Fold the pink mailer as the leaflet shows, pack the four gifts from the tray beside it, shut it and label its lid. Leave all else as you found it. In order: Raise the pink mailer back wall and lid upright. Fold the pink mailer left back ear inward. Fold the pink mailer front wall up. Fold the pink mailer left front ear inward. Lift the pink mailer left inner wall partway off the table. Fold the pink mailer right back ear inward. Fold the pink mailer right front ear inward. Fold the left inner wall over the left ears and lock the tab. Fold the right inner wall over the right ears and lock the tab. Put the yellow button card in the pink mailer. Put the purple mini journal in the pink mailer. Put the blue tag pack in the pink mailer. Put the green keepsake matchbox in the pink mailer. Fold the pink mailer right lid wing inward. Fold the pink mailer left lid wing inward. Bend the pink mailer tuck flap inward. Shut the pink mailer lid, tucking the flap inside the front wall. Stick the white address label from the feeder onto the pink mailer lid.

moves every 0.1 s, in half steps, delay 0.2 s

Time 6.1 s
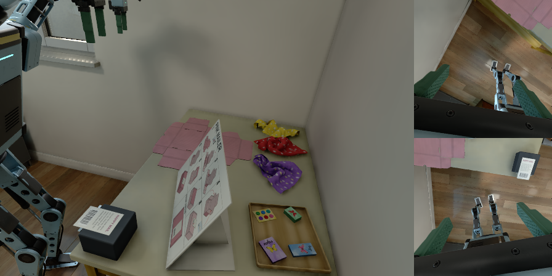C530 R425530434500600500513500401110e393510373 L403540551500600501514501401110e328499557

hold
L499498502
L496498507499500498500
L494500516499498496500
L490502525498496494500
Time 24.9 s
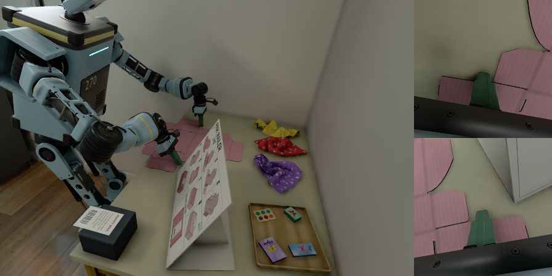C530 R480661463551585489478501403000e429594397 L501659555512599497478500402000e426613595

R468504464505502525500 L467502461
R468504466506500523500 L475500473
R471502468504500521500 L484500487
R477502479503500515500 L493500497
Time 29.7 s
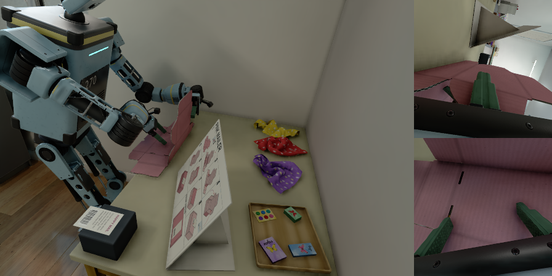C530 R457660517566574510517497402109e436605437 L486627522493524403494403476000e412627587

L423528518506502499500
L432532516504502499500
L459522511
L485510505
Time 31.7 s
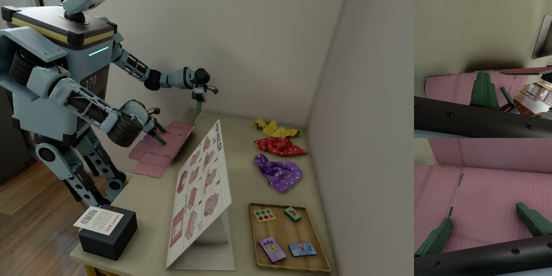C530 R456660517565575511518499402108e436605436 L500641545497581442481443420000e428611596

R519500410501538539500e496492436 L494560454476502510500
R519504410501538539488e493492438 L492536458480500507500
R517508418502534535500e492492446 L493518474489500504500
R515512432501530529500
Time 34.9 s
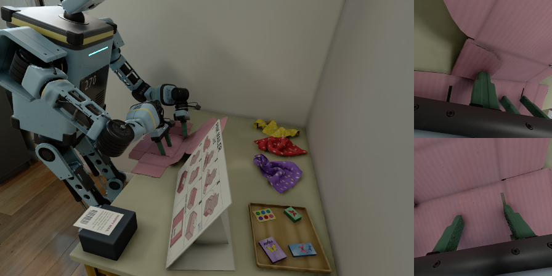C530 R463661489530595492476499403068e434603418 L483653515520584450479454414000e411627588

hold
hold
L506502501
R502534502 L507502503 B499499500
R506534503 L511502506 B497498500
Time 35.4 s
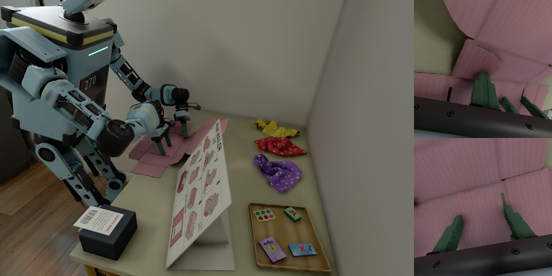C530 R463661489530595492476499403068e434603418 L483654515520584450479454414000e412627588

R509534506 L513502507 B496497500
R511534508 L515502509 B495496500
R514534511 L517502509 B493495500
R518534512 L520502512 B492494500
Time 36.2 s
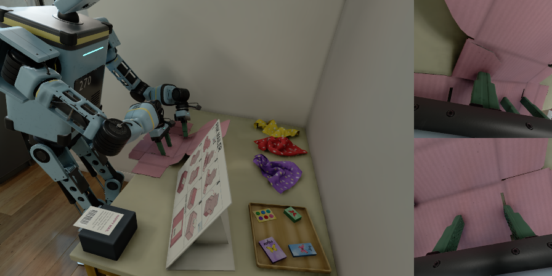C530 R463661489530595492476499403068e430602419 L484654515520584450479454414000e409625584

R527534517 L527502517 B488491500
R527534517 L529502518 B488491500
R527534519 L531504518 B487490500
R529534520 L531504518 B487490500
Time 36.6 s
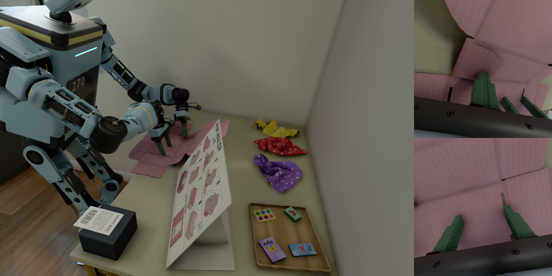C530 R463661489530595492476499403068e427601420 L484653515520585451479454413000e406623581

R527534519 L529502518498500500500 B487490500
R527534517 L529502518 B488491499
R527534517 L529504520 B488491499
R525534517 L527504517 B488491500
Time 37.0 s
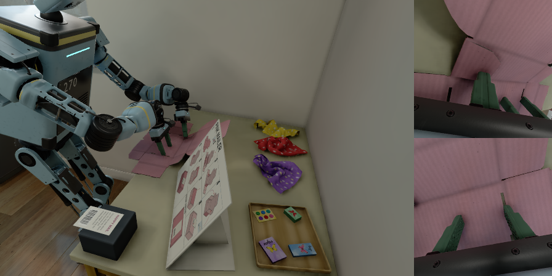C530 R463661489530595492476499403068e422600422 L484654515520584450479454414000e404620577

R524534515 L525504517 B489491500
R522534514 L524504515 B490492500
R520534512 L522504512 B491493500
R519534510 L520502512 B492494500
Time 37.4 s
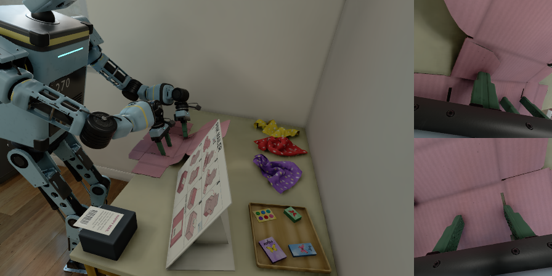C530 R463661489530595492476499403068e418599423 L484654514520584450479454414000e402618573

R515534507 L519502510 B493495500
R513534506 L517504509 B494496500
R509534504 L513504506 B495496500
R508534503 L509504506
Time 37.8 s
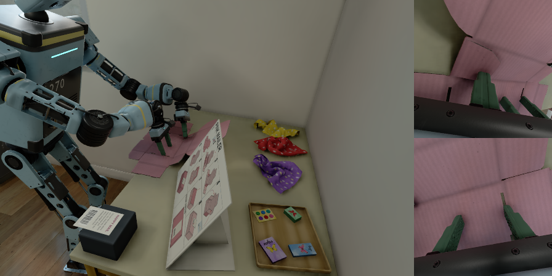C530 R463661489530595492476499403068e415598425 L484653514520584450479454414000e401617570

B499499500
L506504501
hold
hold
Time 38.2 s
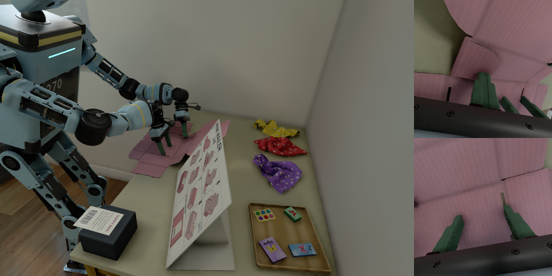C530 R463661489530595492476499403068e414598425 L484653514520584450479454414000e400616569

hold
R504502501500500500500 L494464523
L481428547
L459424557509500498500
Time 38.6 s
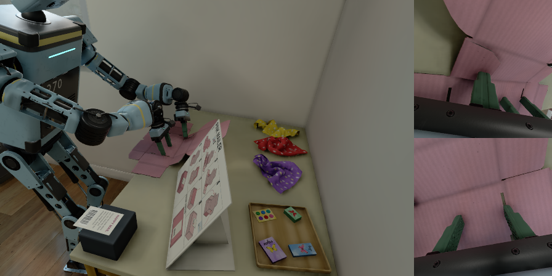C530 R463661489529595492476499403068e414598425 L483651516520584450479454414000e400616571

L433446553519498495500
L410474546530498491500
L394496543535498488500
L388518536529496487500
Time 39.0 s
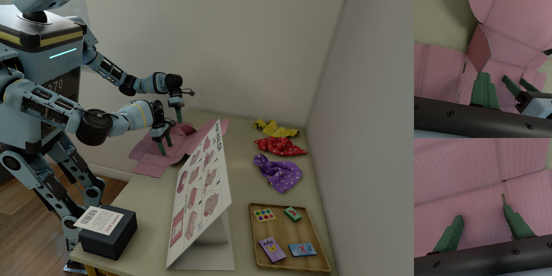C530 R464661489530595492476499403068e414598425 L470639528525589462479466408000e392616585

L389530528519496485500
L391544518510496481500
L394552513502496480500
L399560508496498479500
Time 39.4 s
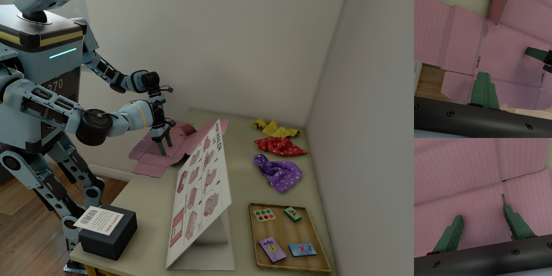C530 R464661489530595492476499403068e414598425 L446644534537590476479483404000e371618598

L414562504494498479500
L444574494492496478500
L477580482490496476500
L508562477491494474500
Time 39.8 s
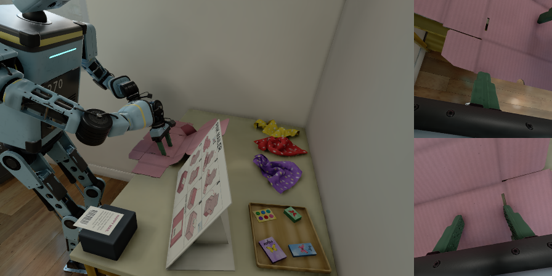C530 R464661489530595492476499403068e414598425 L429657534552581472479481404000e344617604

L526536478493494474500
L535510484494494477500
L533492488496496479500
L520470493498498487500
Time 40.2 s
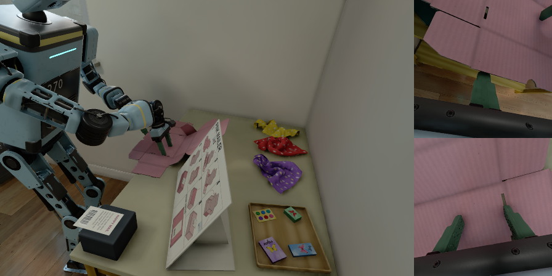C530 R464661489530595492476499403068e414598425 L433665529568567470479479405000e336623595

L507452497
L509444496
L517446495
L532450494
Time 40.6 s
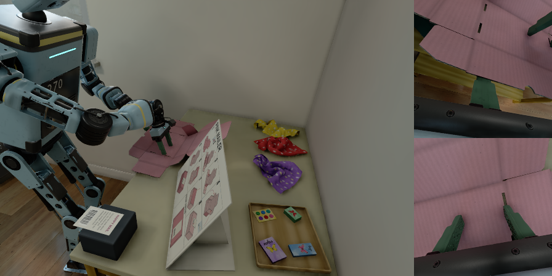C530 R464660489530595492476499403068e415597425 L436657528572563470479479404000e336624595

L542456492
L549466489498500500500
L556474486
L559486487
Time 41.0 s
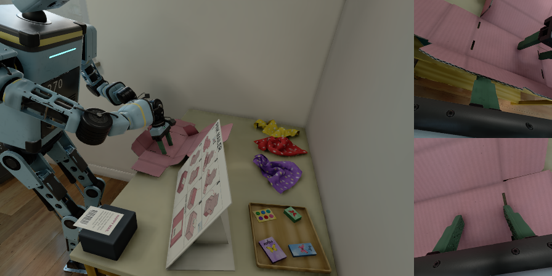C530 R464660489531595492476500403067e415597425 L443648527571564470479479405000e345625594

L559498487
L555512488e546508480
L549518487e538506481
L532514492e523504486
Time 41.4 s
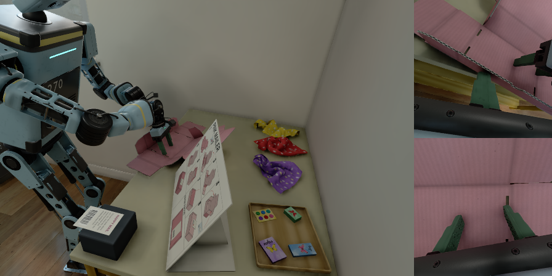C530 R464661489531595492476500403068e414598425 L455647525571563470479479405000e356627590

Le507502495
hold
hold
L497482508507524505500
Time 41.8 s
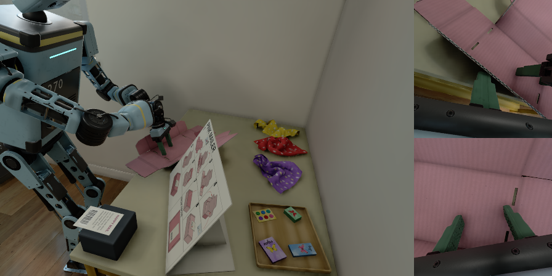C530 R464661489530595492476499403067e414598425 L459649524571563470479479405000e359628588

L491466515516548513500
L496458524519558516500
L508466524521554518500
L546482529525534521500
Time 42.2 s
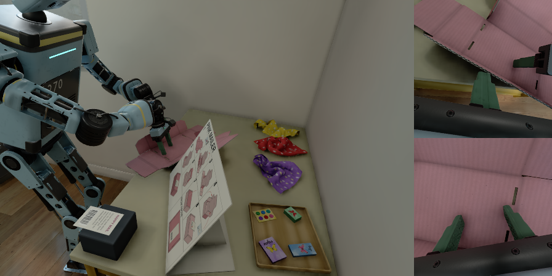C530 R464661489530595492476500403068e414598425 L457644526557572459454487412000e369616601

L586494530526514523500
L607504528528506524500
L611512525528504524500
L599526512523502520500
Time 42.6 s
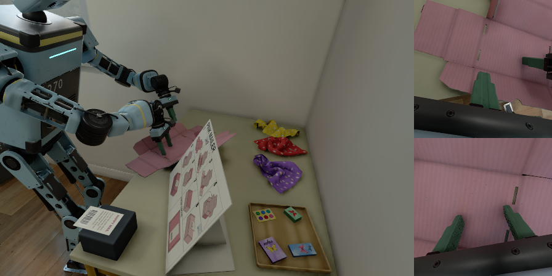C530 R464661489530595492476499403068e414598425 L473642533538587468442495419000e390608596

L588540498517500517500
L573550489514498515500
L560552483510498512500
L549554479508500510500
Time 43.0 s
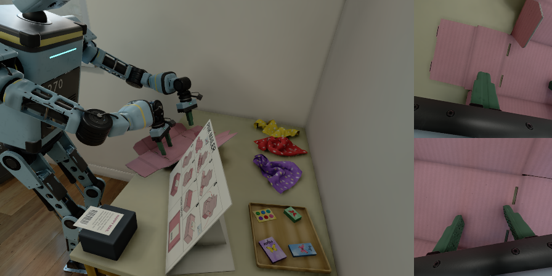C530 R464661489530595492476499403068e414598425 L494649533525595480441499419000e409602578

R500506500 L534550484507500505500
R500508498 L514544492
R502510500500494500500 L494530509502494500500
R505510505500486500500 L483514523500486500500
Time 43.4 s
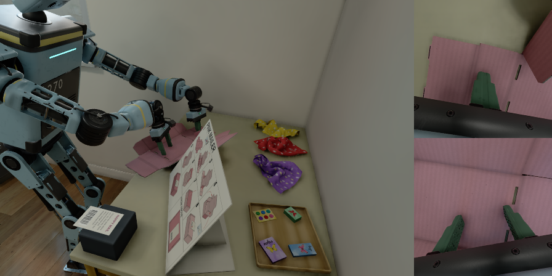C530 R464661489530595492476499403068e414598425 L501658530521597485441500419000e417599563

R509510508500480500500 L475514534502480500500
R513510508500478500500 L473514538502478500500
R513510508500480500500 L470514539502476502500
R513510508500480500500 L470514539502476502500
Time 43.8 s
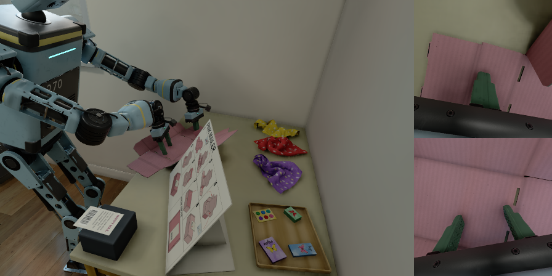C530 R464661491530595496489499401068e415597425 L498658534524596487451500413000e412602570

R506510509500482500500 L469514537502480502500
R496510509500486500500 L464512530503486505500
R486510510500488500500 L458512527503488505500
R482510511500488500500 L459512525502488502500
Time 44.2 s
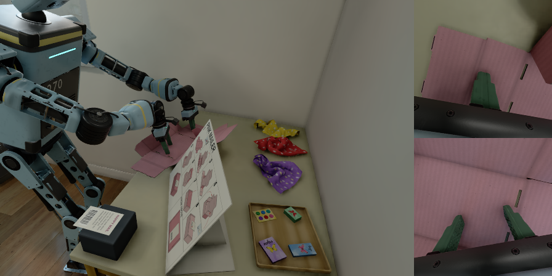C530 R465661493531595500502499400068e415597425 L492658541525596490464500407000e406606578

R477510512500488500500 L457512525502488502500
R477510512500490502500 L459510525502490502500
R477510512500490502500 L459510523502490502500e469504535
R477510512500488502500 L459510523502488502500
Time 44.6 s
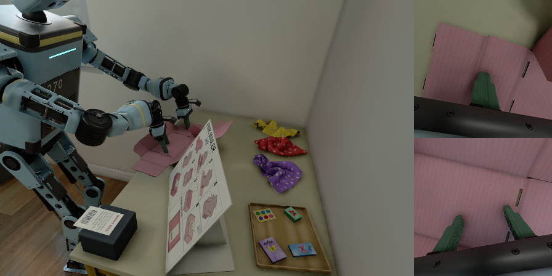C530 R461661495531595502510499400068e415597424 L483659545526596492471500404000e400608585

R482510509 L466510518
R489510504500496502500 L482510511502496502500
R496510501 L493510505
hold
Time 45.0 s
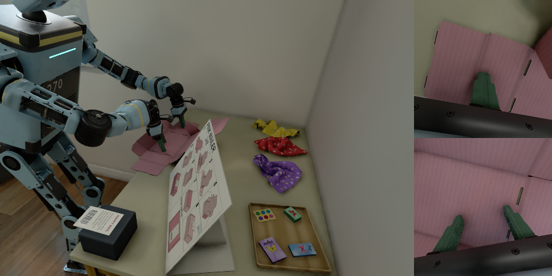C530 R458661497531595504515499401068e414598424 L478659548526596494477500403000e396608590

hold
R498510502500498502500 L493510505500498502500
R495510505500494502500e502496500 L486508510500494502500
R495510507500492502500 L481508513500490502500
R495510507500490502500 L481508515502490500500
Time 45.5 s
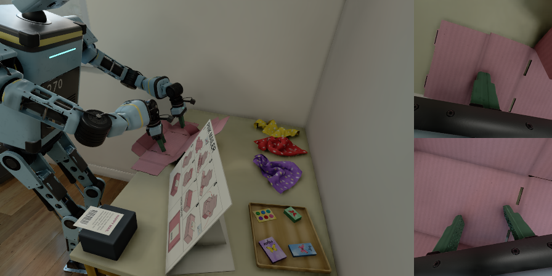C530 R458661497531595505517499401068e415597424 L477659548525597494478500402000e395609590

R495502507500492500500 L483508513502492500500
R497488504
R509482498500514500500
R520484490500538500500
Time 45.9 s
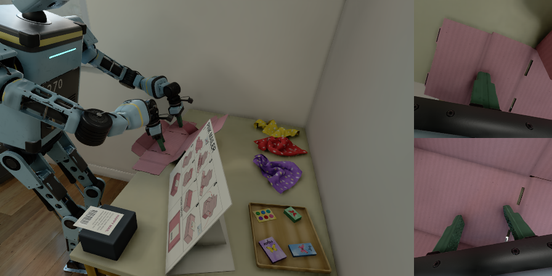C530 R457660498530595506522499402068e415597423 L474659550526596495484500401000e393609592

R525494484502552502500 L484484501498500500500
R530498483502558500500 L462446497495502495500
R521508488500544500500 L435430490490504488500
R510526492500522500500e495504517 L406444481485504481500
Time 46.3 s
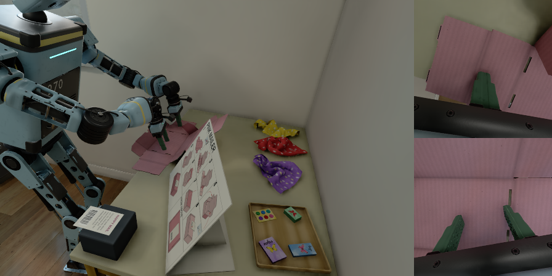C530 R463658495530595496487500401068e415597428 L471654550527596493483498401000e390608596

R503534496e494506509 L389468475480504476500
R500534500500502500500e495510507 L387482473478504474500
R498534500e493514505 L396502471479502472500e397468562
L412522469481498470500e405474543
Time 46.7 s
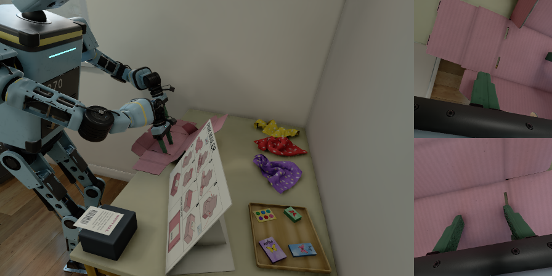C530 R464661494530595492477500403068e414597431 L447645545543588480479488403000e369605611

L427538468481496470500e405496519
L455556467485496469500
L485560471491496470500
L519544475494496477500
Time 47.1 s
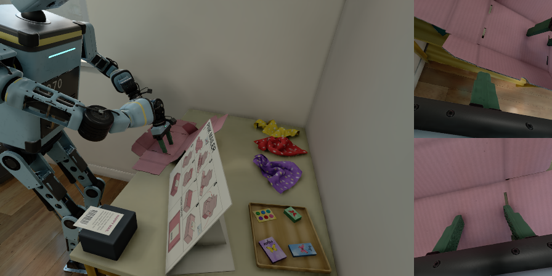C530 R464661494531595492477499403068e414597431 L431652538561573470478479405000e349605615

L538516481497496485500
L543484488499498492500
L538464491
L540458493
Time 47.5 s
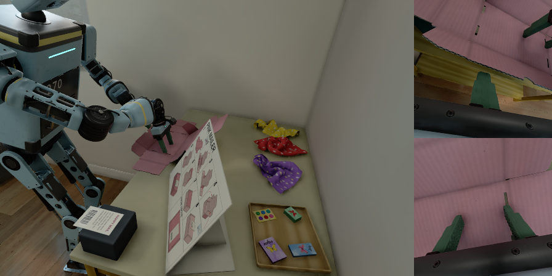C530 R464661494531595492477499403068e414597431 L437656533571563469477479405000e345614608

L544458492
L553464489498500500500
L557476488
L561490489
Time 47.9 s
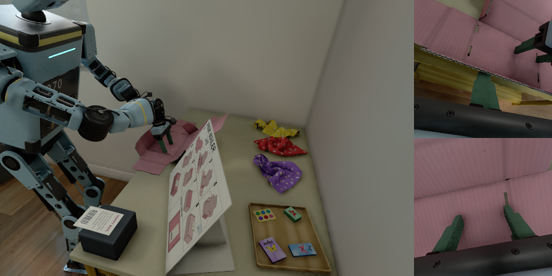C530 R464661494531595492476499403068e414597431 L445647531571563469477479405000e354614606

L563502489
L561516489
L551524489
L529516495
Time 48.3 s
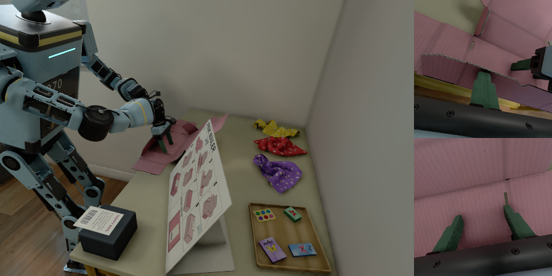C530 R464661494531595492476499403068e414597431 L457647529571563469477479405000e363617601

L513506498
hold
hold
L481494517500502500500
L459488533500506502500e468462551
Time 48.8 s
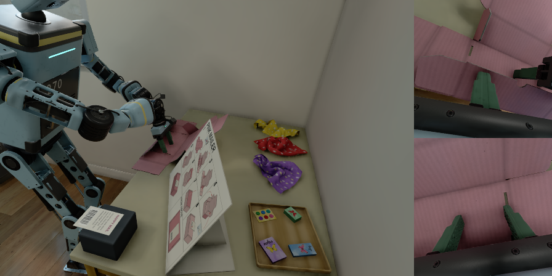C530 R464661494531595492476499403068e414597431 L460649528571563469477479405000e365619599

L455500547497506506500e466448561
L466512551494504509500e473446556
L476520551492502513500
L487518550492502513500
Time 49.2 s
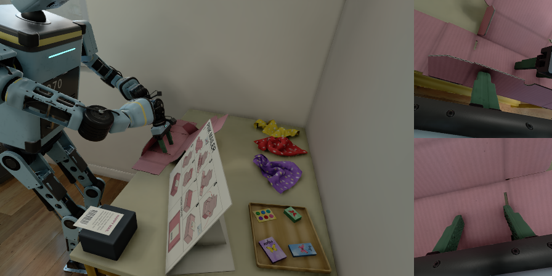C530 R464661494531595492476499403068e414597431 L452648535569564466474477406000e359609610

L501516549492504513500
L514516545492504513500
L523512539494502511500
L529510530494502511500
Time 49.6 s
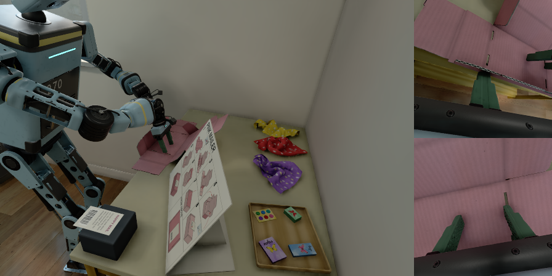C530 R464661494531595492476499403068e414597431 L450652546561568460475469408000e359599618

L538502513494502511500
L545496496494504511500
L546494482493506517500
L542494473491508525500
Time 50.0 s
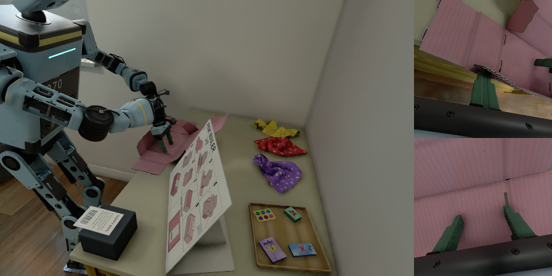C530 R464661494531595492476499403068e414597431 L456653550555571456476463410000e366597618

L531494463491512529500
L523492455494514533500
L511492451500514531500
L499492451509514526500
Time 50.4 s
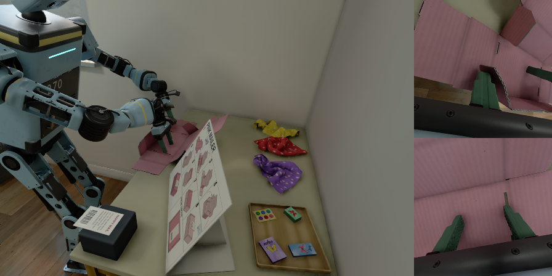C530 R464661494531595492476499403068e414597431 L464651544537577449477454414000e379600610

L486494455517512519500
L479496460520508514500
L470502466521504506500
L464508473520502502500
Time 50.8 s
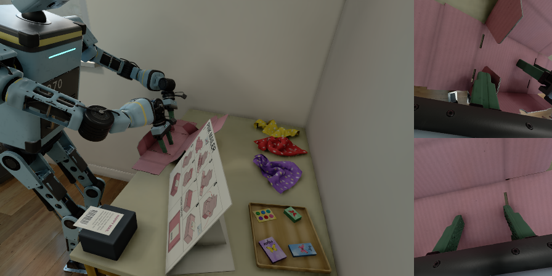C530 R464661494531595492476499403068e414597431 L462649534518587454476458412000e389601604

L461514481518502499500
L462516487515500497500
L477512494509500498500
hold
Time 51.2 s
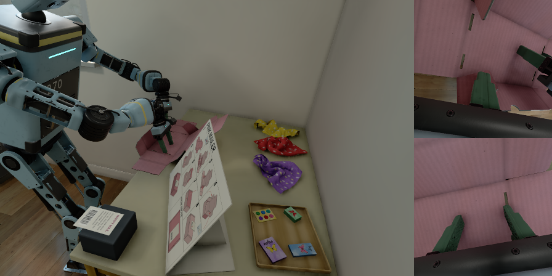C530 R464661494531595492476499403068e414597431 L453650529518593467475471408000e389602603

hold
hold
L495460513e501474518
L488422530502500500500
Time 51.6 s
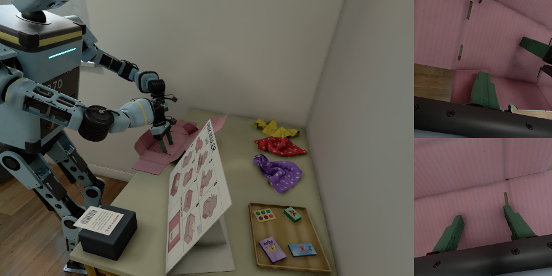C530 R464661494531595492476499403068e414597431 L451651528519593469475474407000e389602603

L488426553512500500500
L491460570520502500500
L502498590527502495500
L512532602529500487500
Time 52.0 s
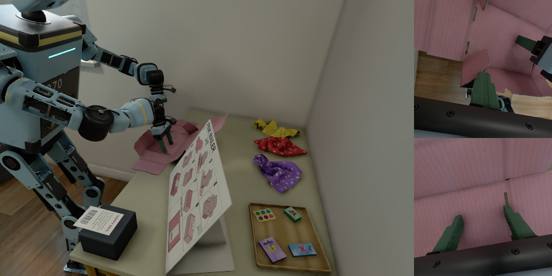C530 R464661494531595492476499403068e414597431 L448638536519595475475480405000e387593610

L523554604517498473500
L533564598501498460500
L535570586495498452500
L532572569493500450500
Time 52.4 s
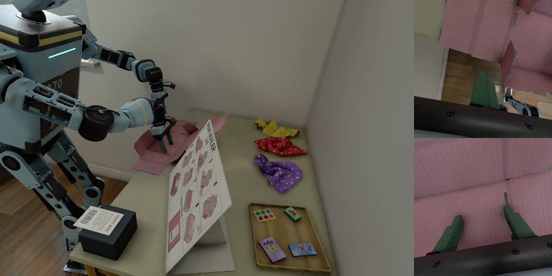C530 R464661494531595492476499403068e414597431 L452646557534593489474498403000e375588619

L527572544491500451500
L519566518488502455500
L527546499490502466500
L543518490493500480500
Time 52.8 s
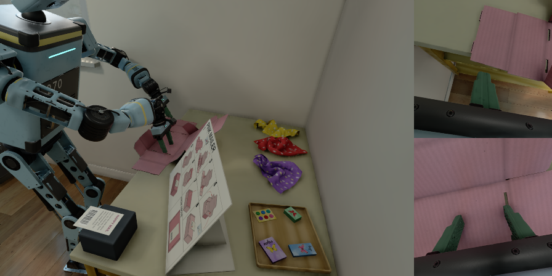C530 R464661494531595492476499403068e414597431 L458660570564575483474500403000e364591621

L545482490491498496500e525498495
L531454496486500512500e536454515
L522444502487502524500
L518450499492502533500
